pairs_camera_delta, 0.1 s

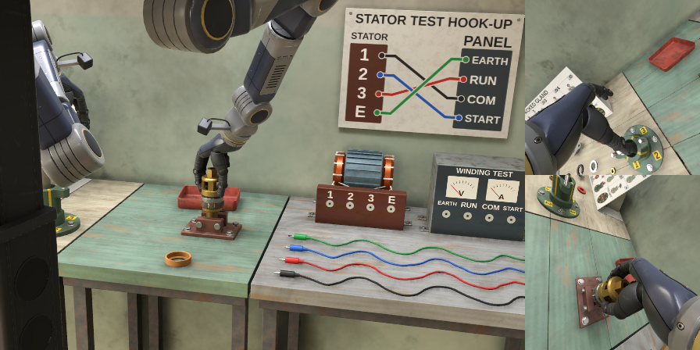R -114 29 1441, -3 96 29, -67 -23 71, 41, tips 14 18 124, 24 74 126, 6 75 126, -10 42 59, -21 41 53. L -432 -101 1443, -3 96 29, -20 27 -94, 96, tips 15 12 123, 24 -105 124, 6 -106 125, -10 -40 66, -21 -39 59. Base. Camera 548, 3 -96 -28

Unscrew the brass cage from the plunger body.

R: position x=+2 y=+0 z=+1 rotation rx=-0.2 ry=-6.8 rz=-1.7 grip=-15 thumb thumb_x=+0 thumb_y=+12 thumb_z=-2 index index_x=-1 index_y=-8 index_z=-1 middle middle_x=+0 middle_y=-9 middle_z=-3 ring ring_x=+0 ring_y=+1 ring_z=-2 little little_x=+0 little_y=+0 little_z=-1 | L: position x=+0 y=+0 z=+0 thumb thumb_x=+0 thumb_y=+0 thumb_z=+0 index index_x=-1 index_y=+0 index_z=+0 middle middle_x=+0 middle_y=+0 middle_z=+0 ring ring_x=+0 ring_y=+0 ring_z=+0 little little_x=+0 little_y=+0 little_z=+0 | base forward=+0 left=+0 turn_left=+0.0
